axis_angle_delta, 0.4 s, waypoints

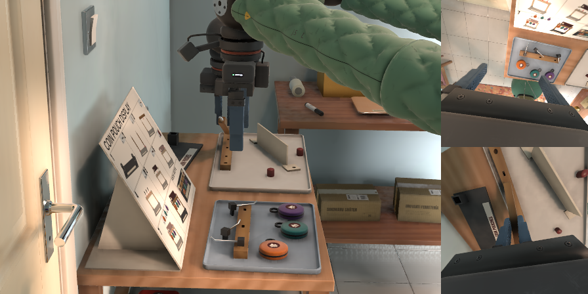R 759 -168 101, 1 -10 -100, -100 7 -2, 15. L 682 374 247, 0 0 -100, 0 -100 0, 110. Camera 597 1504 611, 10 -94 -33, -99 -10 1

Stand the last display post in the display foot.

right position: 5.7 -3.5 3.5; rotation: 1.00 -0.07 -0.03 26.0; gripper: 0.0
left position: 0.0 0.0 0.0; rotation: 0.71 -0.64 -0.30 0.1
